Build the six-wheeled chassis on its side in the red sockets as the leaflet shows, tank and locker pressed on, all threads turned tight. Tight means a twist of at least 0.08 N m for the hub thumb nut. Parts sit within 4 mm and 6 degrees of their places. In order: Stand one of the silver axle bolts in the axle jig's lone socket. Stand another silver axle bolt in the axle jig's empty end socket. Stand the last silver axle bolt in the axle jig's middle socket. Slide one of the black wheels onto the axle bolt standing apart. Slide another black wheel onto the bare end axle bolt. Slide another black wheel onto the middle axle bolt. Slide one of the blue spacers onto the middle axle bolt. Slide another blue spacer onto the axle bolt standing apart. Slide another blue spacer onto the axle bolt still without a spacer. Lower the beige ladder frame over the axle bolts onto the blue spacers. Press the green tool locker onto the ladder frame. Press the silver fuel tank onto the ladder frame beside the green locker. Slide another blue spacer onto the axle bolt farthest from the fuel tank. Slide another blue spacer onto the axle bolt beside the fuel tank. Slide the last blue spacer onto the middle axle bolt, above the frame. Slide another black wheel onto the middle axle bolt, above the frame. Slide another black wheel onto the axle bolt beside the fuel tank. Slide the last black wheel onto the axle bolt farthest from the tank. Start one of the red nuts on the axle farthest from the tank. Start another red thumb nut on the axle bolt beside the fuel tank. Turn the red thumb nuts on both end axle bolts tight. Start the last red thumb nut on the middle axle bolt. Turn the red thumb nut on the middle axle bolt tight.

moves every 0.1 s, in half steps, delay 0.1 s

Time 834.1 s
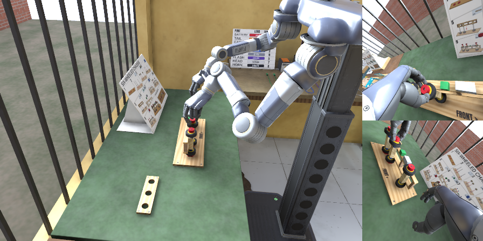C532 R531660570500600500413500451060t515509624i524584625m506584626r490541566l479539559e623601616 L517653496498600499588502547022t516472625i524436626m507436626r490460566l478461559e564625437

L502500496500552500500t501486496i499506498m499506497l501499497e513502449
L502500496500580498500t500488496r500500497
L502500496500600498500t500488497i499507499m500506498r500500497l500500498e528488404
L502500496500608500500i499507498r500500497l500500498
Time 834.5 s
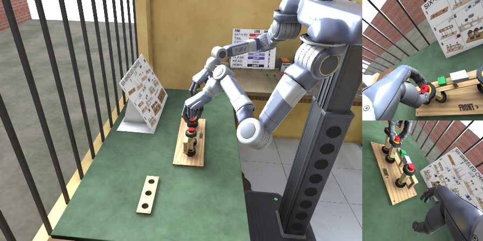C532 R531660570500600500413500451060t515509624i524584625m506584626r490541566l479539559e623601616 L517653496498600499599502511019t516470624i524435625m506436625r490460563l479460557e567626427

L502500498502608500500r500500497l500500498e508454406
L502500498502602500500
L500500496500596498500r500499497l500499498
L500500498500590498500
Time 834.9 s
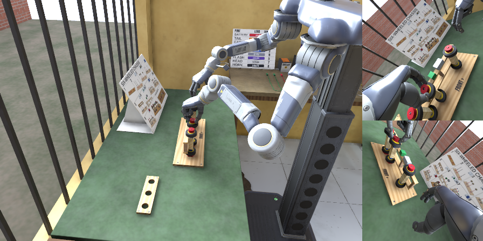C532 R531660570500600500413500451060t515509624i524584625m506584626r490541566l479539559e623601616 L518653496498600501576502435019t516470624i524436625m507437625r490460560l479460554e568616407

L500500498502586498500
L500500498502584498500r499499498l500499498
L500500498502586498500
L500500500500590498500
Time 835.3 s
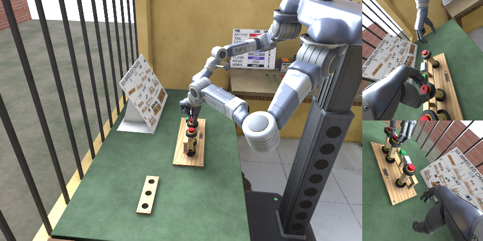C532 R531660570500600500413500451060t515509624i524584625m506584626r490541566l479539559e623601616 L517653496499600501519502402019t516470624i524436625m507437625r490459557l478459552e560604403

L500500500500598500500r500498499
L502500500500606498500
L502500500500608498500e434462598
L502500502500610500500
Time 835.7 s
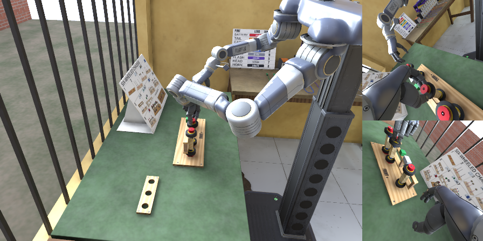C532 R531660570500600500413500451060t515509624i524584625m506584626r490541566l479539559e623601616 L517653496501600502448502415019t516470624i524436625m507437625r490457556l478458551e548599416

L502500500498598500500
L504498500498576498500e471470585
L504498500498548498500
L502498498500520500500
